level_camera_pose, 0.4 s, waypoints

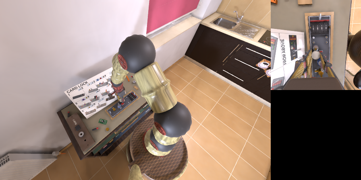R -126 829 426, 0 100 0, 67 0 -74, 30. Base. Camera 901, 0 84 54, 100 0 0
R468707356500600500567500426030 B500500500

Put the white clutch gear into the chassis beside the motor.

R468709356500600500567500426021
